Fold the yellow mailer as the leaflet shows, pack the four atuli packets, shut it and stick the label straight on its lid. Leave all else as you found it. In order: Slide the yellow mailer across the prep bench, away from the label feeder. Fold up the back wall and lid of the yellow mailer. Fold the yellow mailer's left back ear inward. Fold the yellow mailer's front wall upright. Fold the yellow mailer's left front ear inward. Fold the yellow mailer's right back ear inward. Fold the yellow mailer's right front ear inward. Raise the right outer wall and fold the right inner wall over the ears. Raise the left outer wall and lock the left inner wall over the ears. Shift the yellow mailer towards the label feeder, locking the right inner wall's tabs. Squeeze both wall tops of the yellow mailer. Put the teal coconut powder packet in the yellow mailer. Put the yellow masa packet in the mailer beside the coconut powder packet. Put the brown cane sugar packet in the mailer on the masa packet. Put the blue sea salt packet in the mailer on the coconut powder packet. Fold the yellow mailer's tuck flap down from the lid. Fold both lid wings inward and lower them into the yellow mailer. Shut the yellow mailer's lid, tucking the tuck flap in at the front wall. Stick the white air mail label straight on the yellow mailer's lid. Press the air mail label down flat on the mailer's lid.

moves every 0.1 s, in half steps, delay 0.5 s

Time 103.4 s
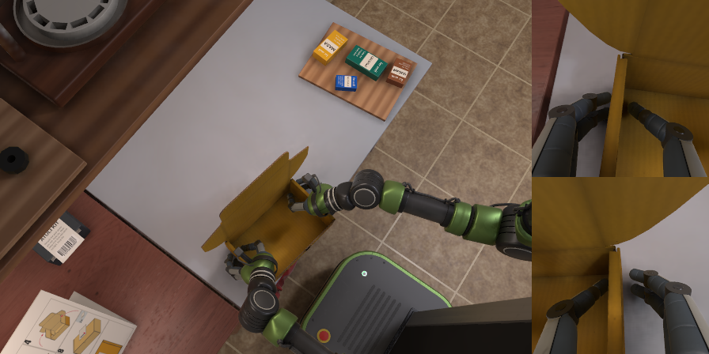C571 R522807339453577544568499573026t500478646i512521647m488521646e639748298 L484808295455578543568499573021t500519644i512480646m488481646e565749208

R502498494503504502500 L496500500501504503500
R501498491502506504500t500506500m500496500 L494498498502506504500t500498501m500503501
R501498491502506504500t500506500i500494500m500496500 L493498500504506505500t500495500i500505500m500505500
Rt500505500i500494500m500496500 Lt500494500i500506500m500505500
Rt500506500i500494500m500496501 Li500506500m500505500
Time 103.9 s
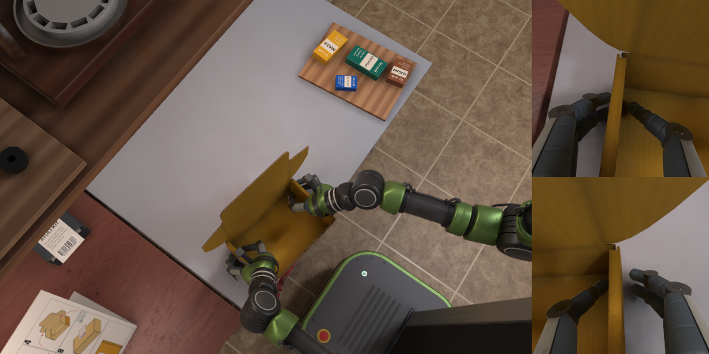C571 R522807339453577544568499573025t500478646i512520647m488521646e640748298 L484807295455578543568499573021t500518644i512480646m488481646e565749208

R501500498502502501500t500506500i500499499m500495500 Lt500495500i500506500m500501500
R499500502502500501500t500506500i500499499m500495500 L500500500t500494500i500500499
R489498510t500501499i500496498m500499499 L493498507t500495498i500505498m500505498
R476496523500496500500t500508496i500489496m500493497 L484496518500496500500t500487493i500512494m500512495
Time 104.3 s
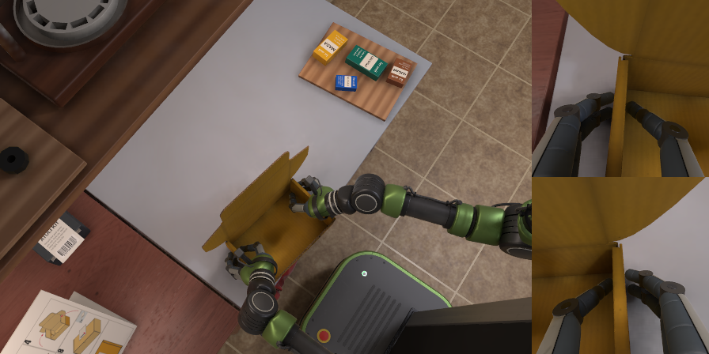C571 R522807338454575547570499571011t500486646i512513648m488515646e641747299 L483807295454576546570500571010t500513646i512486647m488486647e565749208

R460496541500492500500t500516491i500482493m500486494 L471496531500492500500t500481488i500520491m500519492
R447498554500490500500t500522487i500479491m500482492 L462496542500490500500t500480488i500520491m500519492
R435498565500488500500 L455498549500488500500m500519492
R427498570500486500500 L449498555500488500500m500518492
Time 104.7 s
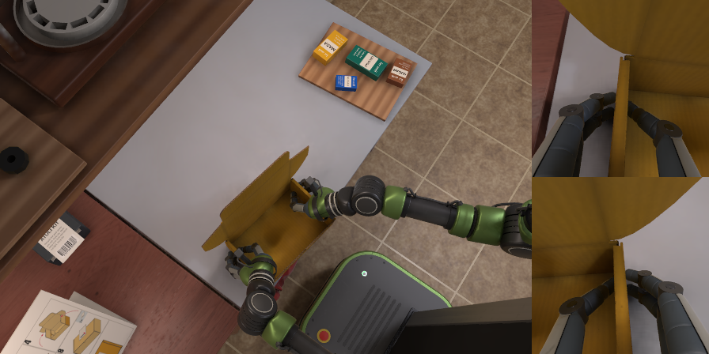C571 R522807338453575548570499571007t500490646i512514647m488513647e641747299 L482807296454576546570500571006t500510646i512486647m488486647e565749208

R426498572500486500500t500520489 L448498557501488498500
R430498569500486500500 L451498554501488498500
R439496563500488500500 L457498549500490500500
R449496551 L465496540502490501500
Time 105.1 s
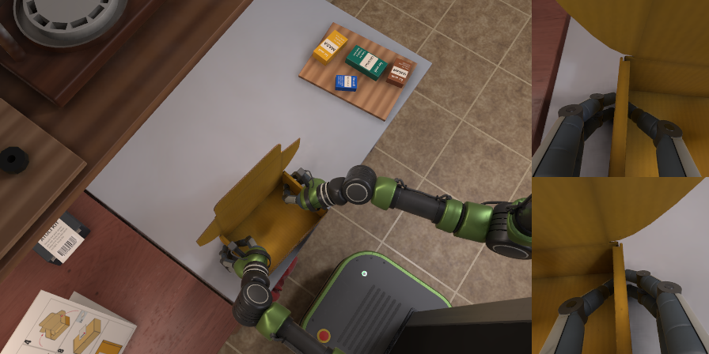C571 R514807346451575545567499574003t500491644i512512647m488512646e631749300 L477807302452576543567500575003t500509644i512488646m488488646e559750212

R468496532500494500500 L478496527
hold
R495498504
L501498498500500500500
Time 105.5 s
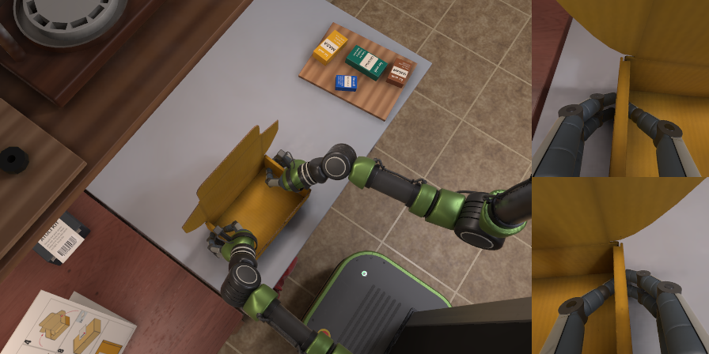C571 R502807357448575542561499579003t500491644i512512647m488512646e616750307 L468807311449576540561499579003t500509644i512488646m488488646e550750219

L501498498
hold
R501498498506500502500t500516492i500483493m500486494
R500496496518500505500t500513494i500485494m500488495
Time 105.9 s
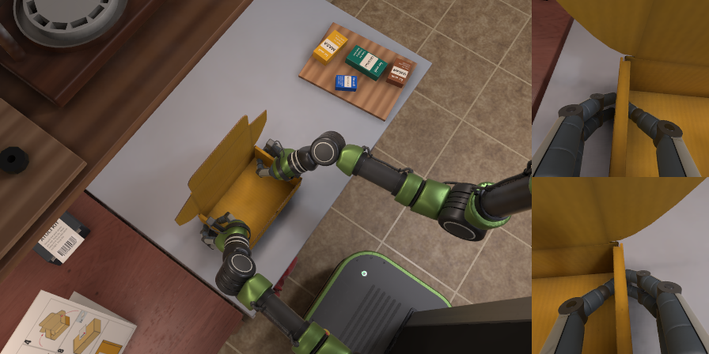C571 R498806362447575540559499580003t500491644i512512647m488512646e611750310 L465807314448576539559499581003t500509644i512488646m488488646e548750222

R500498496526498507500t500511495i500487495m500490496
R500504496528498508500t500510496i500488496
R502512497522498507500t500509496i500489496m500492497
R502524497516498508500m500493497
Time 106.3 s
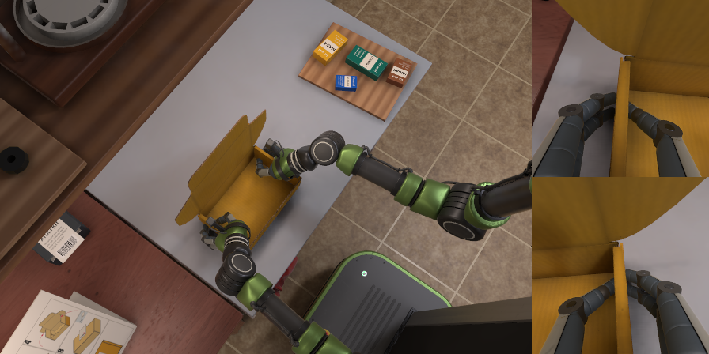C571 R497806362447574541559497580004t500491644i512512647m488512646e611750310 L465807314448576539559500581003t500509644i512488646m488488646e548750222

R502534497514500509500t500508496
R505538496511498512500t500508497
R507536497509496513500i500488496m500493498
R507534497m500493498
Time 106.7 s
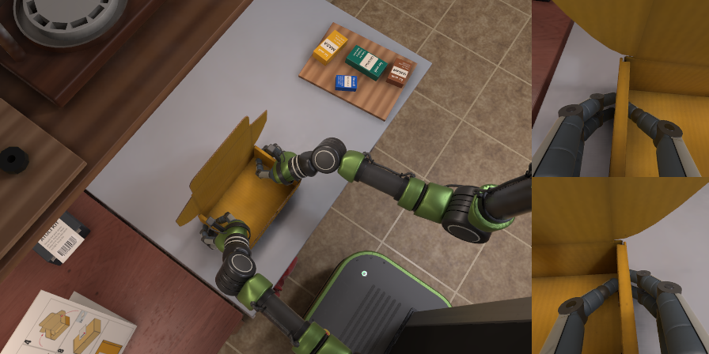C571 R497806362445568549559490580004t500491645i512513648m488511646e613750309 L465806314448576539559500581003t500509644i512488646m488488646e548750222

hold
Ri500488496m500493498
hold
hold
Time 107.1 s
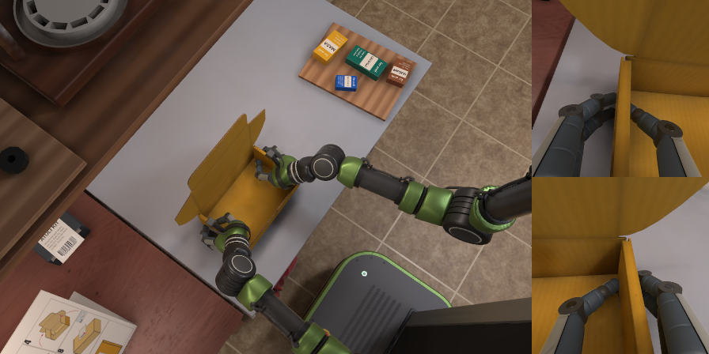C571 R497808361445564554561486578004t500492644i512514648m488513646e613750308 L465806313448576539559499581003t500509644i512489646m488488646e548750222

R508532498504494509500t500506498
R508534498504494512500
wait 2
R507524497495498508500
R506514499489498507500
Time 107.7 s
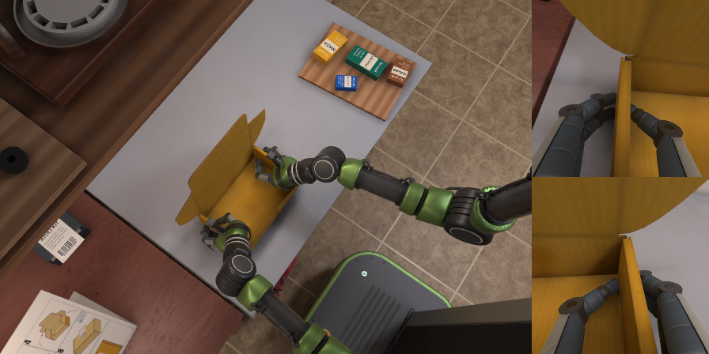C571 R497808361445563554560486578004t500492644i512514648m488513646e613750308 L465807313448576539559499581003t500509644i512489646m488488646e547750222

R503504502484500506500
R502494504483496504500
R502492504480496502500
R502490504477496499500
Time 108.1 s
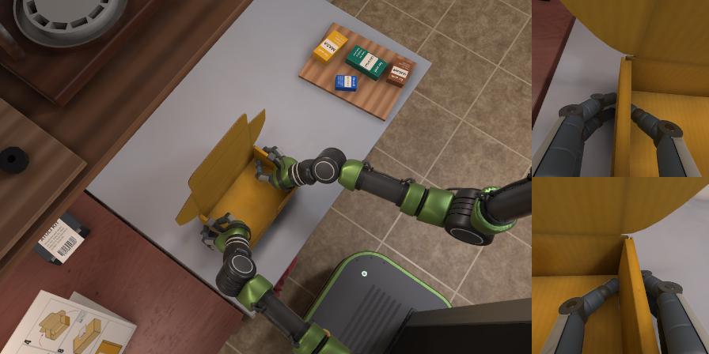C571 R497808361444561555559483579004t500492644i512514648m488512646e614750308 L465807313448576539559499581003t500509644i512489646m488489646e547750222

hold
R506494499486494500500m500490496
Rt500504498m500489496
hold
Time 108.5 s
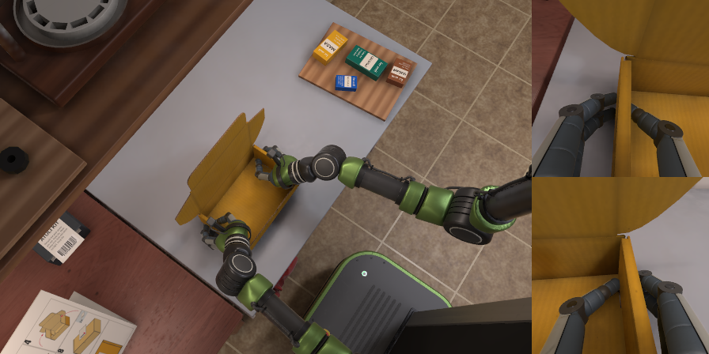C571 R497808362445565551561490578005t500493644i512515648m488514647e613750308 L466807314448576539559499581003t500510645i512489646m488489646e548750222

hold
R502500504496488502500t500503499i500491497m500492498
R500498507500484504500t500501499i500497499m500497499
R499492509504484509500t500499500i500501500m500501500
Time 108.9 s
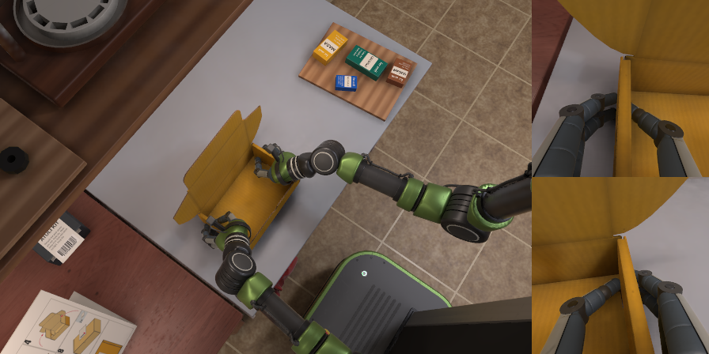C571 R496807362445568549562494578005t500493644i512515648m488515647e613750309 L466807314449577538559499581003t500510645i512489646m488490645e548750222

R501484506509486513500t500498500i500502500m500502500 Li500516493m500514494
R502478504513488517500t500497500i500503500m500503500
R505476503514490519500t500496500i500503499m500503499
R505482503509492515500
R505488503
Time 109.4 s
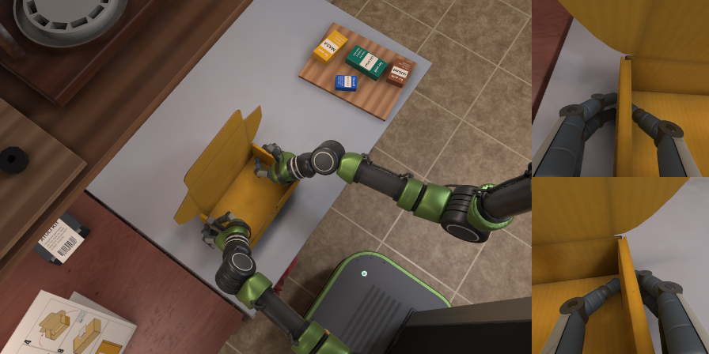C571 R496807363443566549561493579006t500493644i512516649m488516647e612750309 L466806314449577538559499581003t500511645i512490646m488491645e548750222

Rm500501500
Rm500499500
Rm500497500
hold
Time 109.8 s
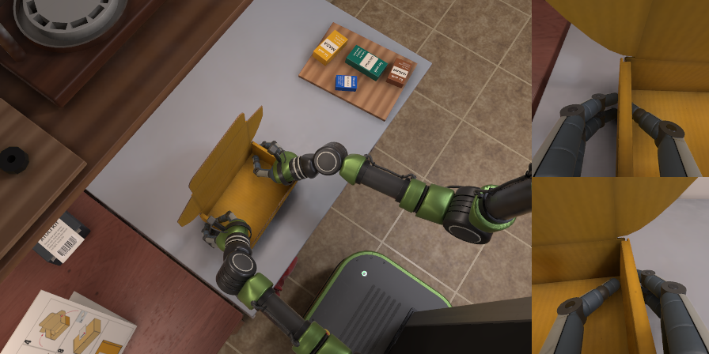C571 R495804363437557553559491580013t500489644i512520648m488519647e615750308 L466806314449576539559499581003t500512645i512491646m488492645e548750221

R506498502496492500500t500495501m500499501
R508502503490492494500t500494501i500499499m500499500
R508506503486494489500t500494501i500498499
R510508504482496487500
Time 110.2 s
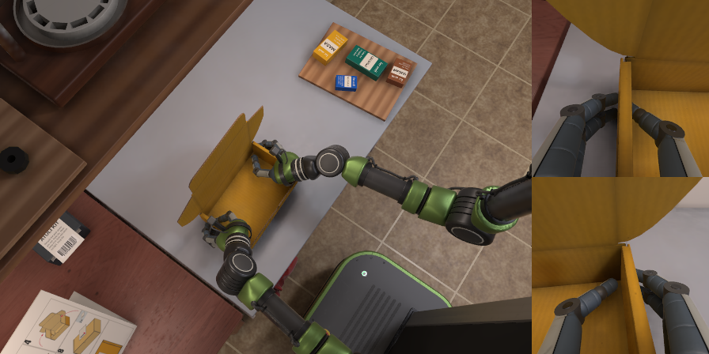C571 R495803364436554554559491580015t500488644i512520648m488519647e615750308 L466806314448576539559499580003t500512645i512491646m488492645e548750221

R508506503484494488500i500498499m500498499
R508502503488494493500i500497499
Lt500477488m500511495
hold
Rm500498500
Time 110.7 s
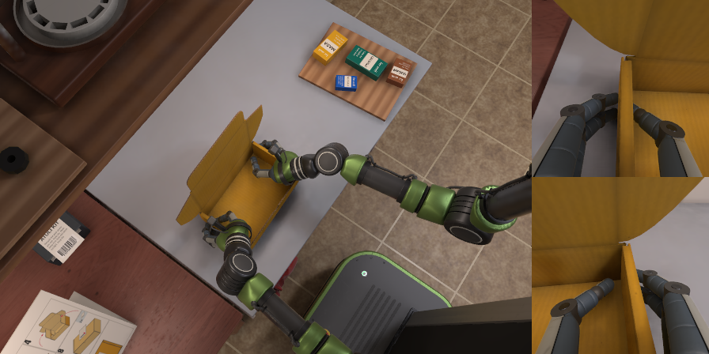C571 R495805364439560551559491580020t500482645i512520647m488519647e614750308 L466806314449576539559499580003t500512645i512491646m488492645e548750221

Ri500497499
R506498502t500495500i500502499m500503500
R504500498499496502500t500490500i500508499m500509499
R500502493501498503500i500509499m500510499 Lt500482491i500511495m500509496
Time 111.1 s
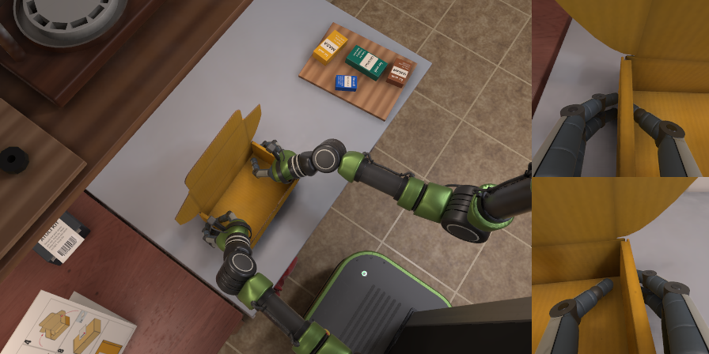C571 R496805364441564550559492580020t500481645i512519647m488518647e613750309 L466806314449577539559499580003t500512645i512491646m488492645e548750222

R498500492501498498500i500507500m500507500 Lt500494498i500504499m500503499
R498492492497498493500t500500501i500501500m500501500 Lt500501500i500499500m500499500
R510476492489498491500t500502500i500499501 L503492495501500503500t500503501i500499500m500499500
R526458488484496492500t500502500 L511480493504498505500t500504500i500497500m500498500
R545436481483496501500 L527450484507496511500t500504500i500496500m500496500
R560418476487494509500 L541420476511494516500t500511499i500487500m500487500
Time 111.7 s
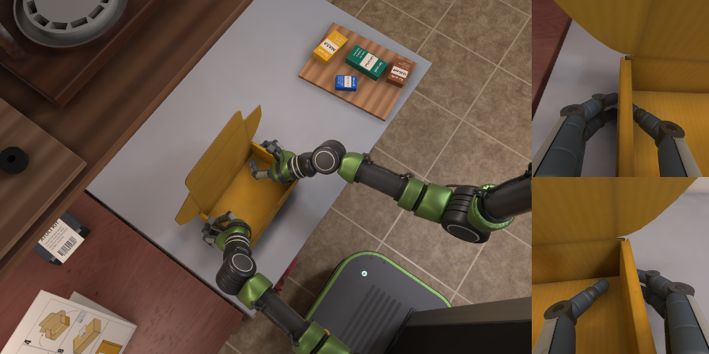C571 R495806363441563551560491580036t500473645i512525646m488526646e613750309 L465807314448576539559499581004t500511645i512490646m488491645e548750222

R565408484493494512500m500499500 L544396471513494517500t500509499m500487501
R567408502m500497500 L537388471509498515500t500502499i500495500m500494501
R574432540494496501500i500498499 L511408476504506509500t500507499i500492500m500491501
R587460576494498494500t500495500i500504499m500502500 L479434477498514503500t500513498i500486500m500486500
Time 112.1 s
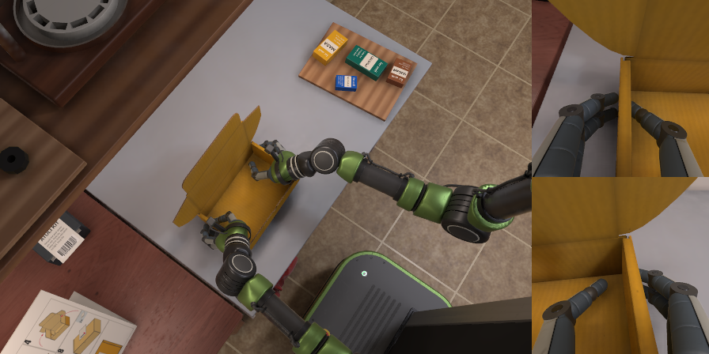C571 R497802361444568547559492581035t500474645i512526647m488526646e615750308 L466805314447575539559499581012t500518646i512488646m488489646e550750220

R602482607490498489500t500486500i500513500m500512500 L449458475496522500500t500509498
R617492626485494486500t500479499i500519500m500519500 L429466467495528497500t500495499
R619494630480492487500t500482499 L430470468499532494500t500486501
R619498637486498484500i500509500 L430466465499532494500t500478501
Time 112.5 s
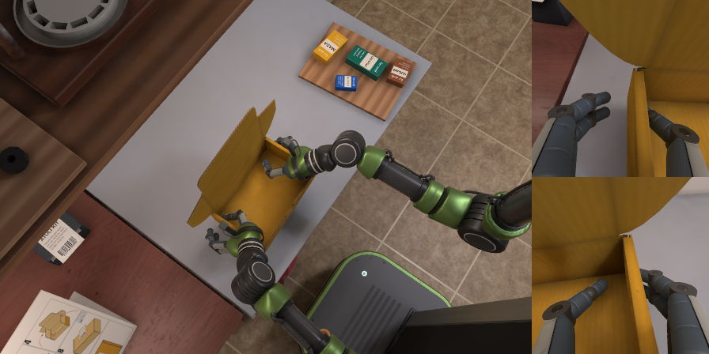C571 R508787360440567544558498582035t500474645i512526647m488526646e623750302 L473787309440568543558500582040t500535646i512478646m488478647e559750212

R503498499500500500500i500508500m500509500 L503498499500500500500t500463504
Rt500526506 L502496497t500463502
R506498502t500530506 Lt500459500
Rt500532505 Lt500461498
